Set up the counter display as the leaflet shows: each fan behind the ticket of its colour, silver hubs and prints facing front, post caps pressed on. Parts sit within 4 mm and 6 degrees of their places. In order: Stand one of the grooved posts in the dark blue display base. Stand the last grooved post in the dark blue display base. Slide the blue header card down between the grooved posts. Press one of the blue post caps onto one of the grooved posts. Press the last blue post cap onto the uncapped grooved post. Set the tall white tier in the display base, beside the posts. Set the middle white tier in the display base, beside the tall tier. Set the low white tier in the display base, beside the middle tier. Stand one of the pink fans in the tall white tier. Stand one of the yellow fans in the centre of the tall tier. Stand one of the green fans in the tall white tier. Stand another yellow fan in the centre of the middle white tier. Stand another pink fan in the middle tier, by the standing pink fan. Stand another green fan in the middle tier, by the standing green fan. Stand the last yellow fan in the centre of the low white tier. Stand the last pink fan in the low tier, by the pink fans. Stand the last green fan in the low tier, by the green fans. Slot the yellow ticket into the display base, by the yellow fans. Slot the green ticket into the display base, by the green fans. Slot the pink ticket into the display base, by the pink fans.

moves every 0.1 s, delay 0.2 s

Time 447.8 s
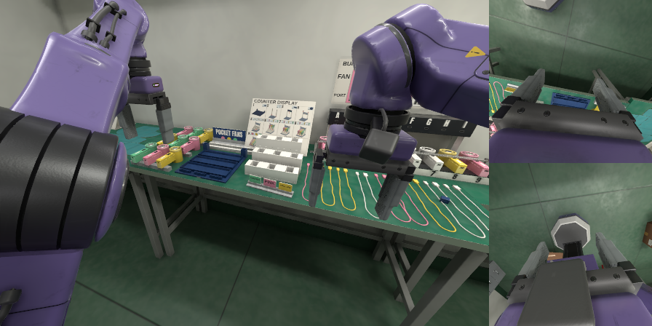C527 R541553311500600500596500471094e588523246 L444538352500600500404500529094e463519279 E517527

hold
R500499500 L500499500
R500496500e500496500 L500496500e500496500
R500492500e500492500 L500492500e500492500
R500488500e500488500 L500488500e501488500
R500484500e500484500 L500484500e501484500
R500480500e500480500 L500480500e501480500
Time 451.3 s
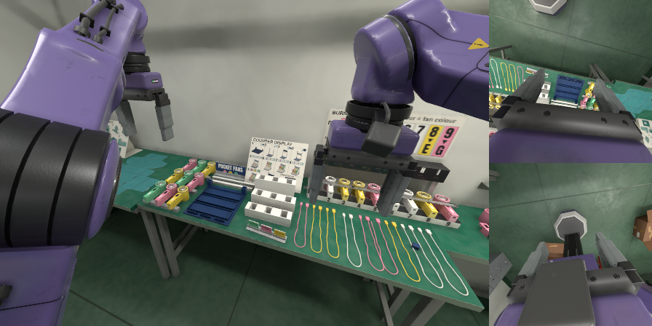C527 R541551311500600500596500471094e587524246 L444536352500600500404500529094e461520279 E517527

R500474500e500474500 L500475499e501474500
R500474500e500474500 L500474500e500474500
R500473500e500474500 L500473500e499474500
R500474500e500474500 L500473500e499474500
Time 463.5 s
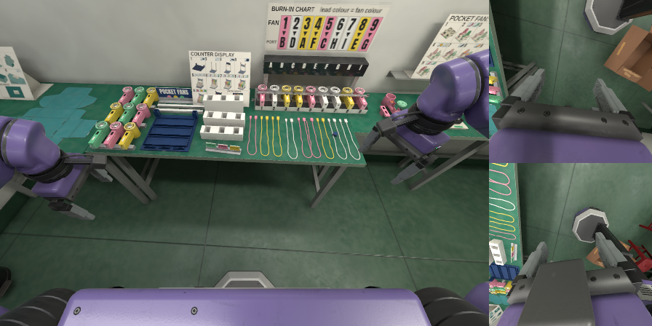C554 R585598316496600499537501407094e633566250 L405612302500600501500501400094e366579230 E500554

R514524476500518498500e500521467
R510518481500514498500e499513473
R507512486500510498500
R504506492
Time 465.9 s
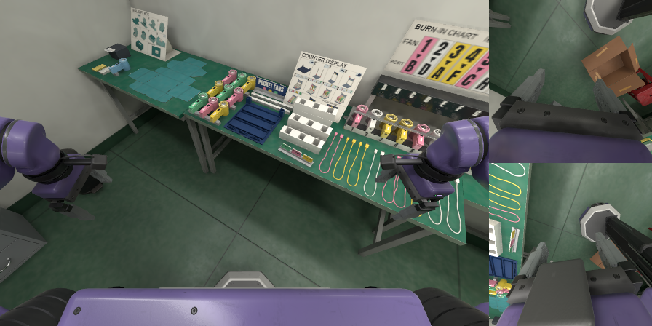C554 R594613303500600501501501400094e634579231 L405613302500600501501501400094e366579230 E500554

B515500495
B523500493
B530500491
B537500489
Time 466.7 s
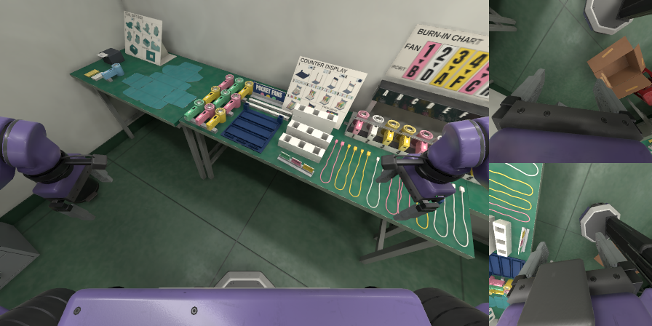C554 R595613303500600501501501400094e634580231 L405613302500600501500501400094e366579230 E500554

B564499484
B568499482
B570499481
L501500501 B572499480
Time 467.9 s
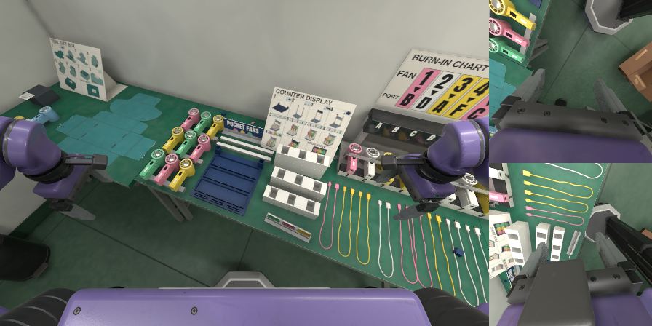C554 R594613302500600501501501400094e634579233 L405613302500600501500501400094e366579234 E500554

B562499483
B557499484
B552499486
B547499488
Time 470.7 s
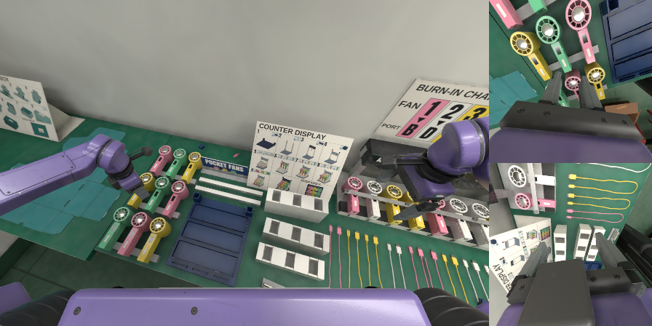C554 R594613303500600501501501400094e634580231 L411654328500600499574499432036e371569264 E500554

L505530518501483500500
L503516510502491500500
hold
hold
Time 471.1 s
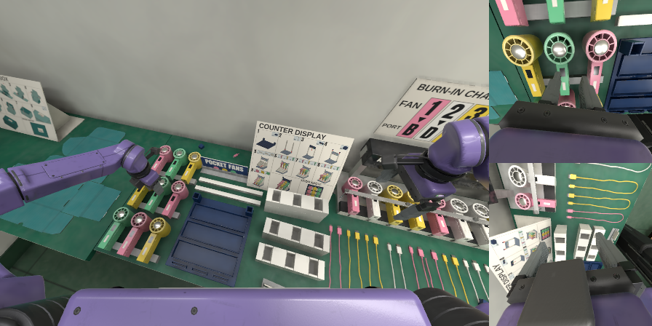C554 R594612302500600501501501400094e634579231 L413667335500600498589499454036e375572272 E500554

hold
hold
L507497500500504501500
L517494501500510503500
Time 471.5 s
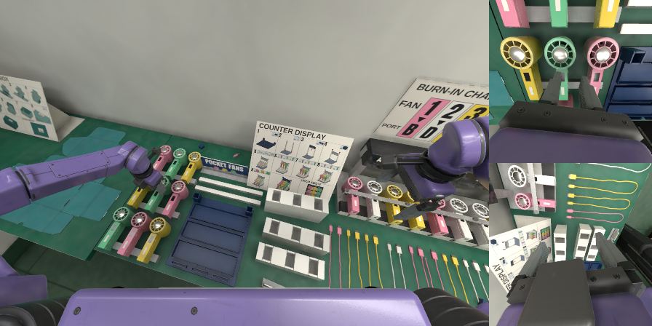C554 R594612303500600501501501400094e634579231 L413668337500600500590500457036e376573274 E500554

L534489502500520507500
L547486503501529509500
L558484504500535511500
L562484504499538512500
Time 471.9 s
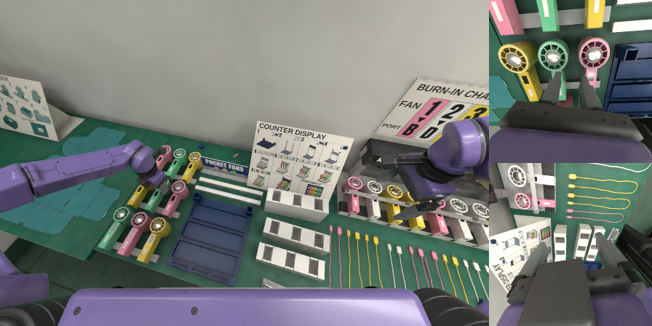C554 R595612303500600501501501400094e634579231 L421666337495600500583504444036e380570280 E500554

R500500500 L564488504497539514500
L564492504496539514500e558490545
L564499504495539514500
L564506504493538514500
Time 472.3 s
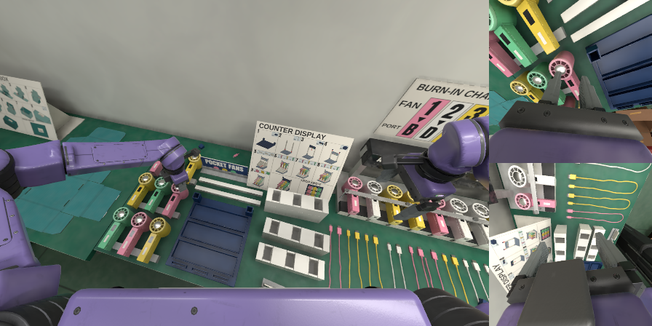C554 R594612303500600501501501400094e634579231 L439661339483598504553512416036e391566291 E500554

L563516504492537514500
L562524504491535514500
L552531503492530512500
L540533502494523509500
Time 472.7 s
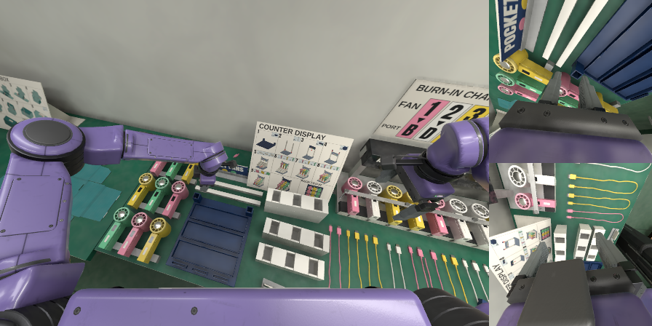C554 R594613303500600501501501400094e634579231 L464664340467594508501509400036e423567308 E500554

L523529501496513505500
L510521500
L502512500500502500500
hold
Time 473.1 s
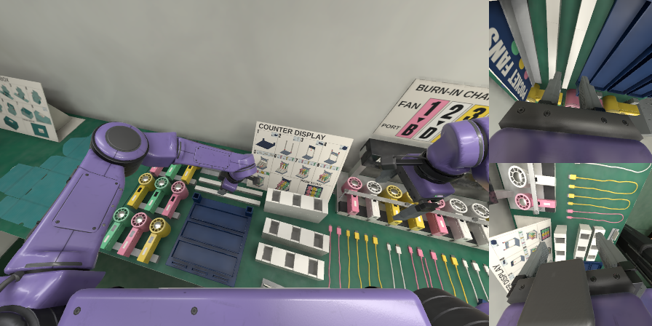C554 R594613303500600501501501400094e633579231 L478675341459591510475499403036e439575309 E500554

hold
hold
hold
hold
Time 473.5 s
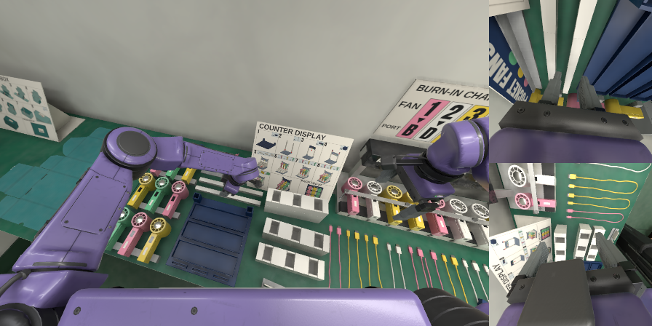C554 R594613303500600501501501400094e634580231 L478677341459591511474500404036e439576309 E500554

L499499501
hold
hold
L499500500
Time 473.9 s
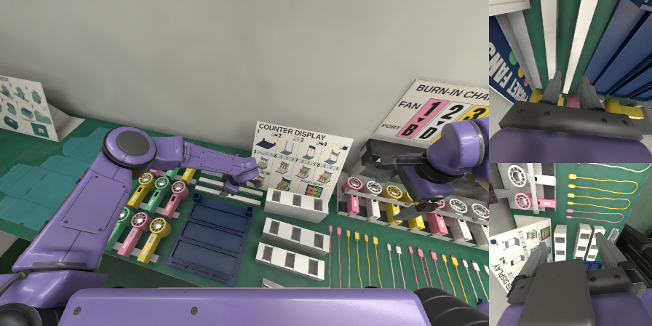C554 R594613303500600501501501400094e634580231 L478677341459591511474500404036e439576309 E500554

hold
hold
L499505499
L499511499
L499520499
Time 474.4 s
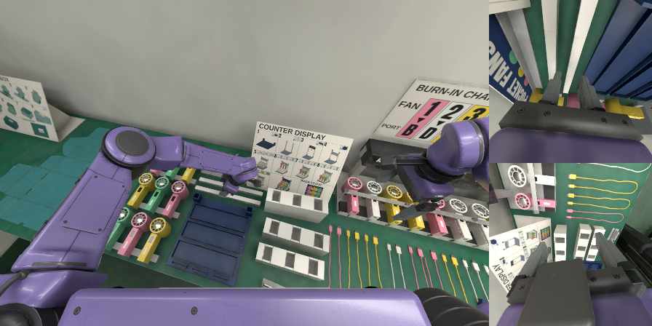C554 R594613303500600501501501400094e634580231 L478677341459591511474500404036e439576309 E500554

L499526499
L499526499
L500521500
L500512500
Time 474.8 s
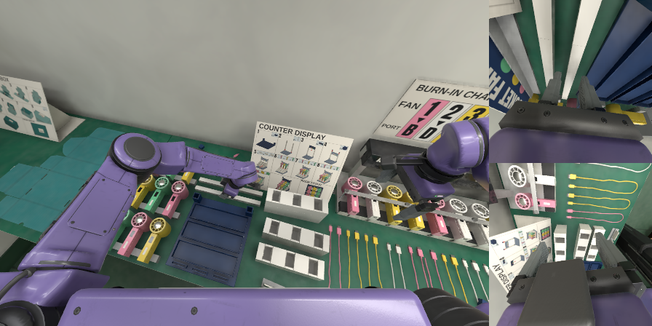C554 R594613303500600501501501400094e633580231 L477684341459591511474500403036e440580309 E500554

hold
hold
hold
hold
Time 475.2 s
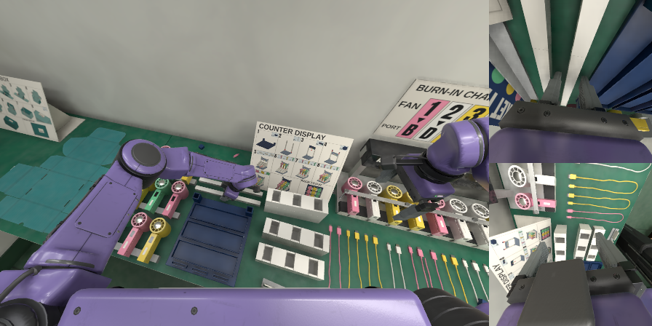C554 R594613303500600501501501400094e633580231 L477688341459591511474500404036e442584309 E500554

L500500500500500500464
hold
hold
hold
hold
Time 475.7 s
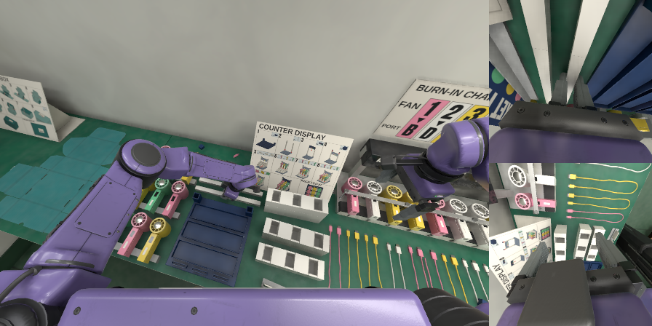C554 R594613303500600501501501400094e633580231 L477688341459591511474500404017e442584309 E500554

L500496500
L500491500
L499481501500500499500
L498472503499500497500
L495461508497500492500
L491453513496500486500
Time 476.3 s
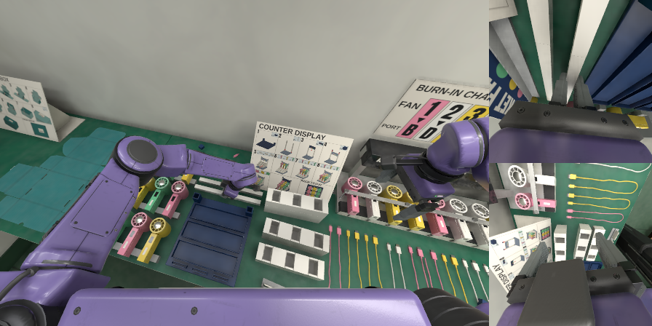C554 R594613302500600501501501400094e633580231 L477684341460591511473500404017e441582309 E500554

L486446517494499479500
L483442519492499474500
L481440518491500470500
L479441516491500467500
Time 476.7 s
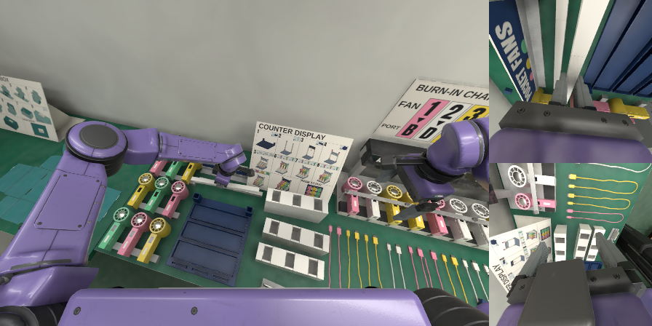C554 R594613303500600501501501400094e633580231 L473665346481598505474500403017e421569307 E500554

L478446511490500464500
L477451505490500463500
L477459499489500463500
L476466493489500463500
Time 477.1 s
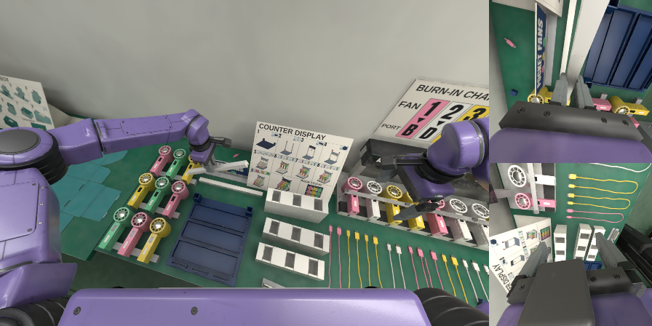C554 R594613303500600501501501400094e633580231 L467648350517598495473500404017e403567300 E500554

L476475486489500463500
L475483480490500462500
L475492473490499463500
L476500470490499465500
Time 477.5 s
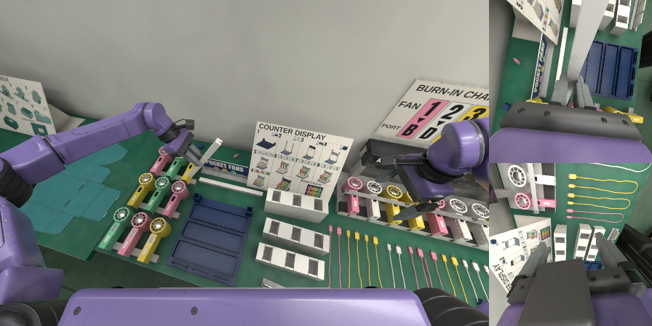C554 R594613303500600501501501400094e634580231 L458636346562577483473500404017e384574285 E500554

L480509472491500471500
L485515478494500478500
L491517487496500487500
L496514494
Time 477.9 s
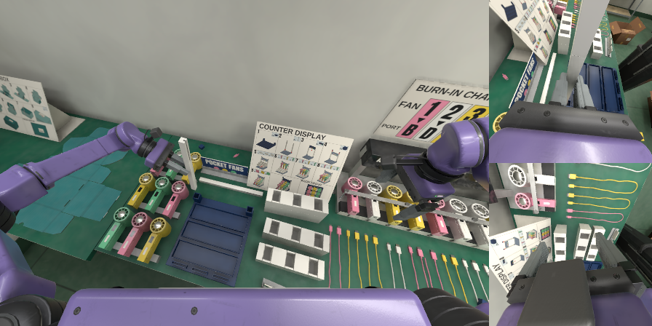C554 R594613303500600501501501400094e634580231 L451637337585547477474500404017e378582276 E500554

L499508498
L500504499
hold
hold
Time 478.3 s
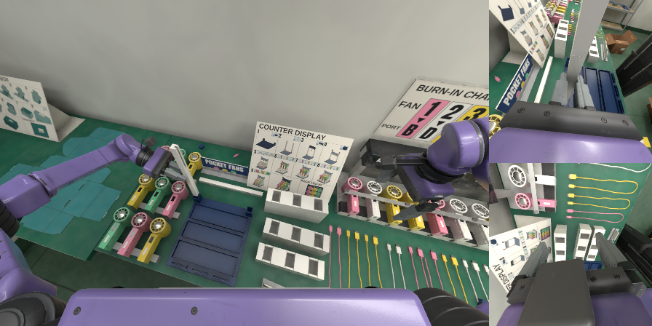C554 R594613302500600501501501400094e634580231 L450641335587542476474500403017e378584275 E500554

hold
L500504499501500501500
L501508499501501502500
L501515499501501503500
L501521499
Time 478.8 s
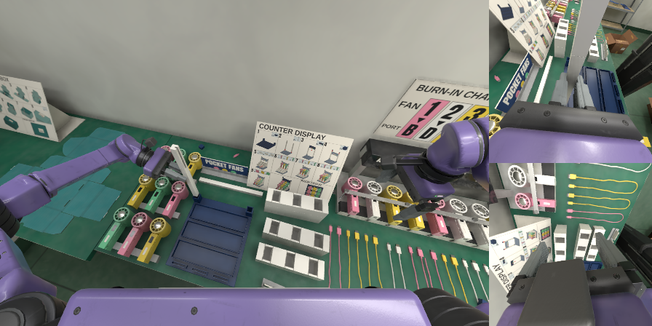C554 R594613303500600501501501400094e634580231 L450641335587543476474500403017e378584275 E500554

L500525499501500502500
L500527499
L500522500
L500518500
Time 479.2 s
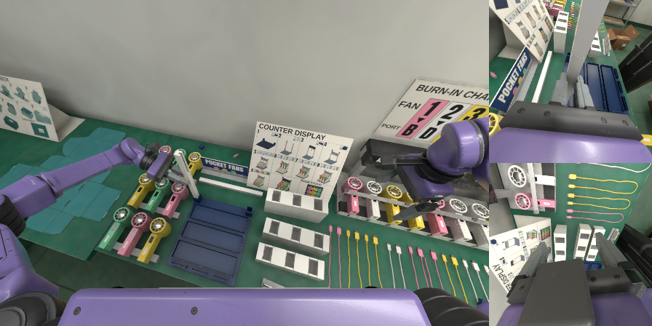C554 R594613303500600501501501400094e633580231 L450648335586545476473500404017e379586277 E500554

L500511500
hold
hold
L500506500
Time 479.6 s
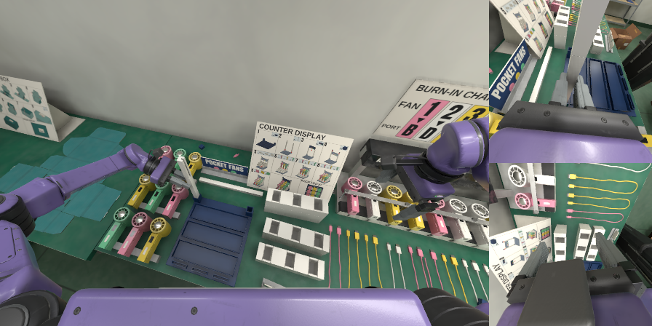C554 R594613303500600501501501400094e634580231 L450654335586545477474500404017e381589278 E500554

L500508500
L500510500
L501509500
hold
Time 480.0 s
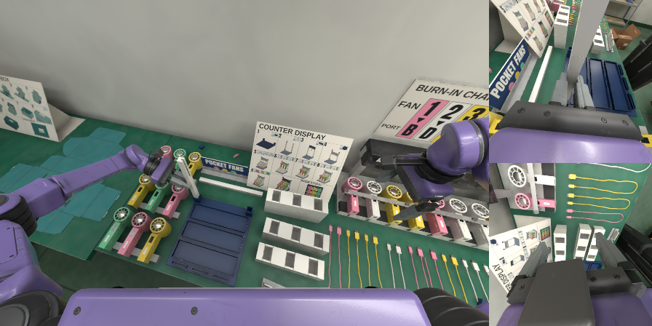C554 R594613303500600501501501400094e634580231 L450655336586544476473500404017e381589279 E500554

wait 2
L501504499
L501498499
L501489499
L501478500
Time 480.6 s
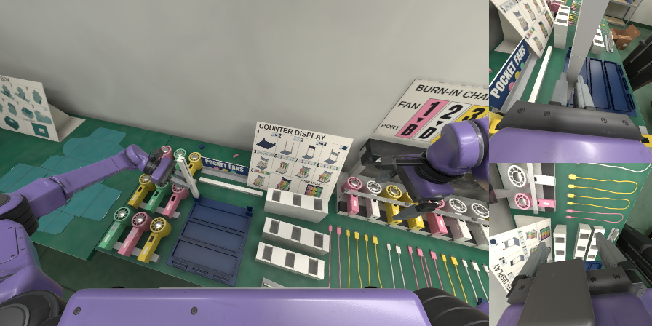C554 R594613303500600501501501400094e634580231 L450655336586544477474500404017e381589279 E500554

L500470500
L499468499
L499473499
L498481500
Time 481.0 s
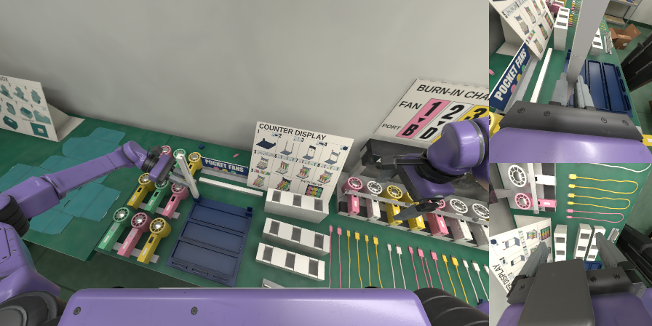C554 R594613303500600501501501400094e634579231 L450648335586546476473500404017e378585276 E500554

L499489501
hold
hold
hold
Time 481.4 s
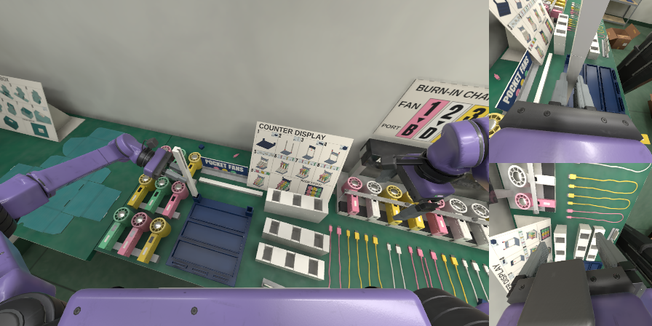C554 R594613302500600501501501400094e634579231 L450641335585546476473500404017e377583275 E500554

hold
hold
L499503501499500498500
L499507502498500497500
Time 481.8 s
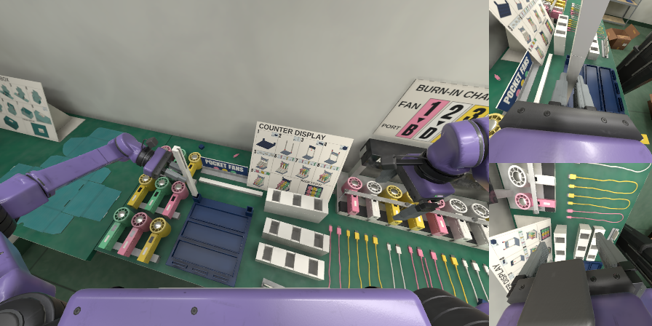C554 R594613303500600501501501400094e634580231 L450641335585546476473500404017e377583275 E500554

L498514502498500497500
L499521501499500498500
L499525501
L500527500
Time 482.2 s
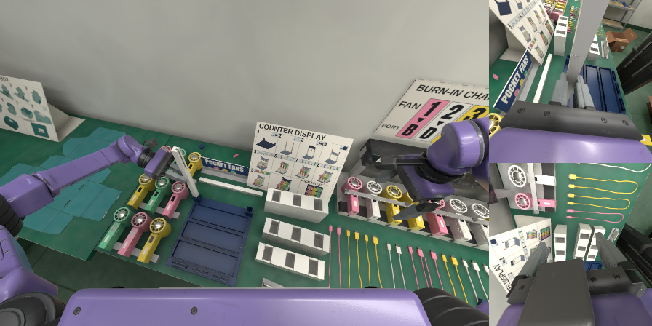C554 R594613303500600501501501400094e634580231 L449644336587543475473499404017e378585276 E500554

L500523500
L500519500
L500511500
hold
